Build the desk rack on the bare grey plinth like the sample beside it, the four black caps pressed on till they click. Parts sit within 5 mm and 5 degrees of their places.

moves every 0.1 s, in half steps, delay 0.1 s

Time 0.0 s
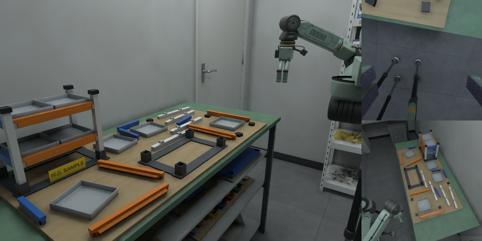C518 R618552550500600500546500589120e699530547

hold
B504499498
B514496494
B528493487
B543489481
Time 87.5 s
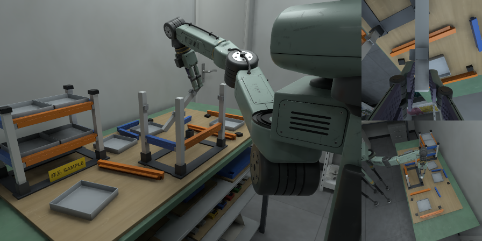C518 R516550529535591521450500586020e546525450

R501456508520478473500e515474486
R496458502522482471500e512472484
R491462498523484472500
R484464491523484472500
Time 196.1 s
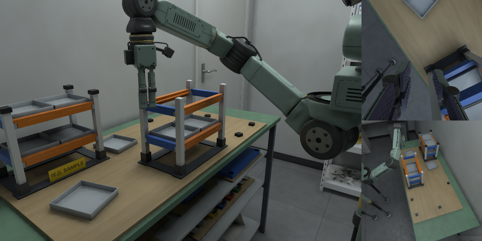C518 R473544425501600500466501594033e545517467

R418558446500526503500e438526443
R420560450499526502500e442530444
R422564451499528502500e443532440
R420568453500530503500
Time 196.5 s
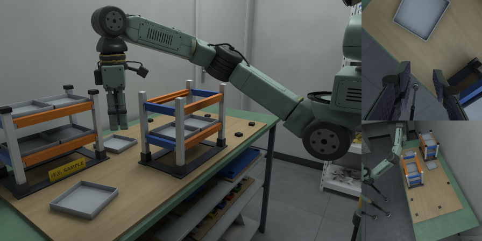C518 R457555413501600500484500599033e531522455

R422572454502530501500
R426576455500530503500
R430580457500532503500
R434584461500532503500
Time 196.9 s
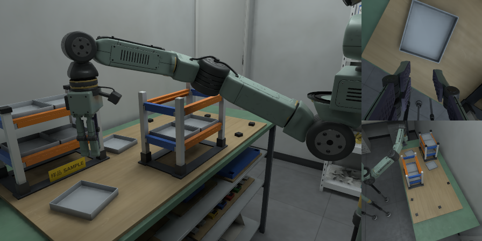C518 R441569403501600500506500600033e520531440

R439588464499532502500
R448590469499528502500
R458588476502522501500e482546444
R472572487502514501500
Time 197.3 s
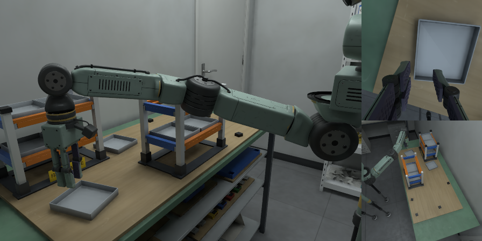C518 R429586395501600499528500596033e513542425

R486550495500508503500
R494528501
hold
hold
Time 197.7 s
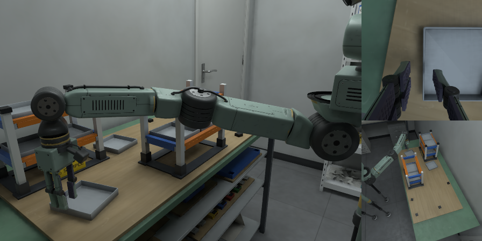C518 R426598393500600500535500594033e511547421

R500502500
R500504500500500500483
R502520501
R503534502
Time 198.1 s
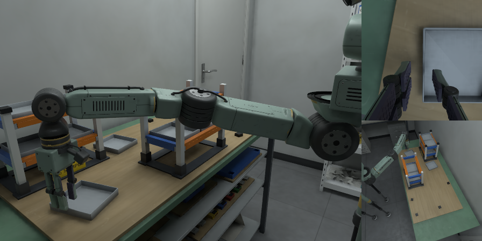C518 R425598393500600500535500594029e511548422

R502542504
R500532503
R500518500
hold
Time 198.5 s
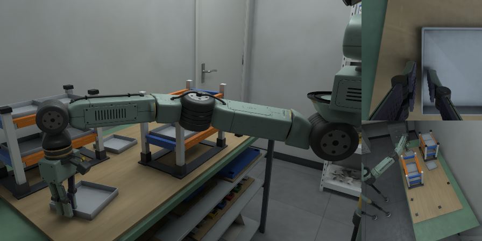C518 R426606394500600500535500594016e511551425

hold
R500500500500502500484
hold
hold
hold
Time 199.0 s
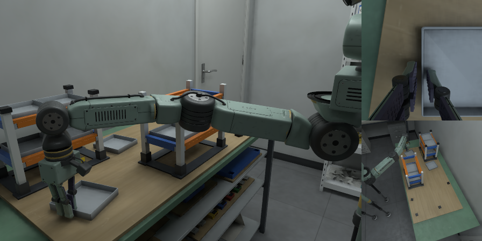C518 R426606394500600500535500593012e511551425

hold
hold
hold
hold
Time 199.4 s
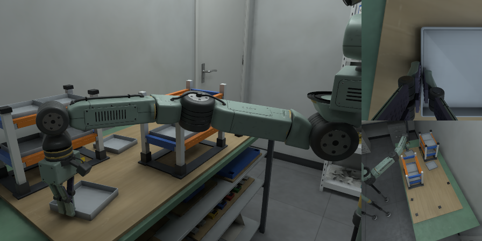C518 R426606394500600500535500593003e511551425

R500476500
R500450500
R505422504
R511412508500502500500e508456493
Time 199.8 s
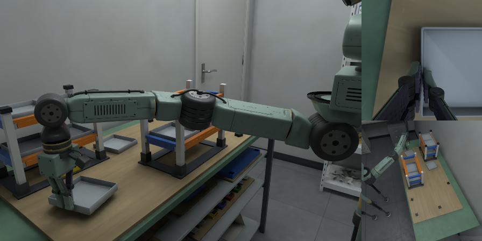C518 R426600394500600500535500594003e511549424

R523398520500506500500e516442515
R536396529500510500500e523440540
R546398539502510501500e531438558
R551402548502512501500e536438565
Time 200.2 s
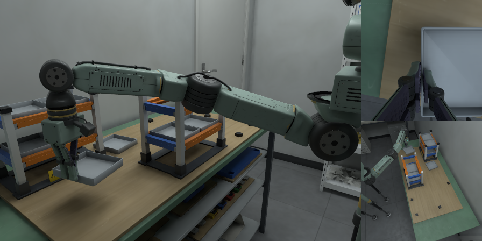C518 R431579398499600500540501592003e514539427

R553406552503510502500e542440564
R554408555503510502500e547446560
R556412559502508504500e551446558
R555414564504508505500e554450555
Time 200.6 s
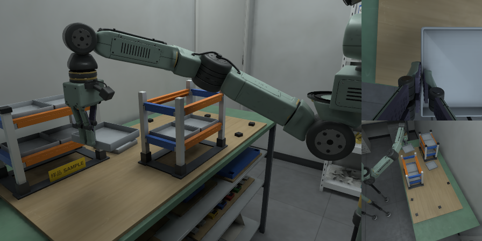C518 R443558411495600502547501588003e525523444

R554418565504506505500e546466555
R554420571505506506500
R557426578504506505500
R561432578503506502500
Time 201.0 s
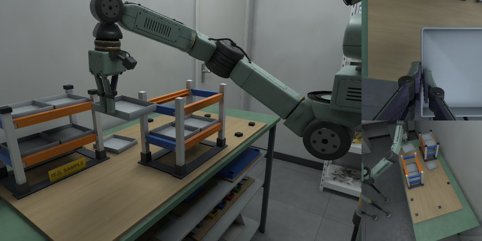C518 R453544423491599505550501587003e533518453

R563442580502504501500
R566454582503504500500e555492554
R571470588500506497500e558500559
R574484591498508493500e564504558
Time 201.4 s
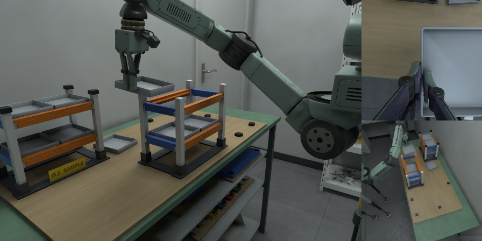C518 R468532442490599506554501584003e549514468

R574504588494508491500e564508558
R575520584494508488500e563518560
R566540575494508488500e560528557
R554554558493506490500e550534550
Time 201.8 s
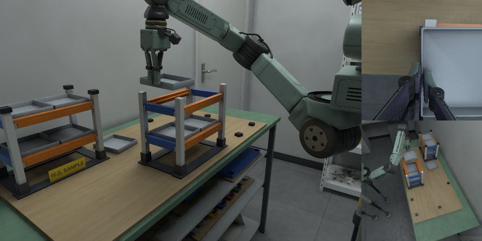C518 R482534457495600503558500581003e559515477

R535558536e534532538
R517548518498502496500e519526524
R505528506e506514512
Re500504503
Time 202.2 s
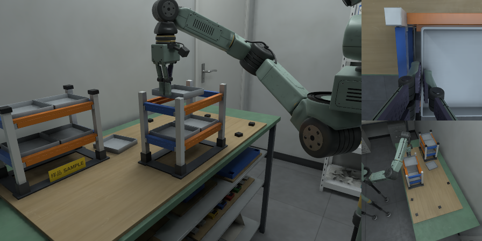C518 R488545464499600500560501580003e567522486

hold
hold
R495500494502500497500
R488502486
R484504481502500497500
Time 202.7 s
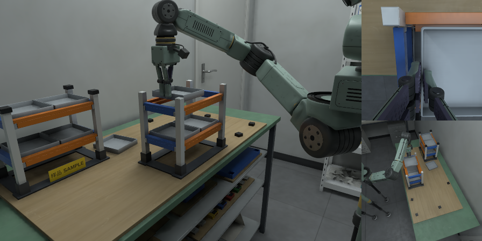C518 R488545464500600500560500580003e567522486

R484508481
R489510484
R493512490
R496512495
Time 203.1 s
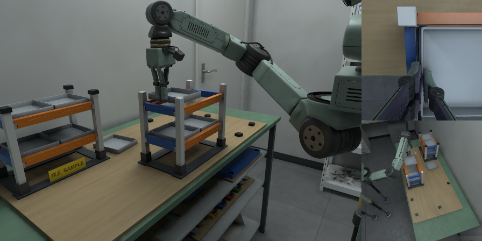C518 R485547460501600501560498580003e563522484

R500514497
R500516500
R500516500
R500510500
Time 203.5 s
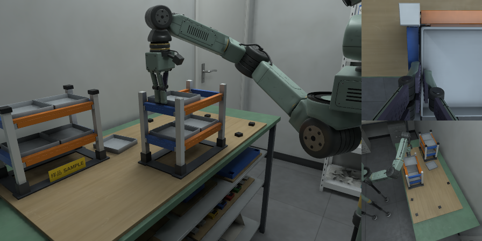C518 R485550459501600501560498580003e563524485

hold
hold
R500502500501500498511
hold
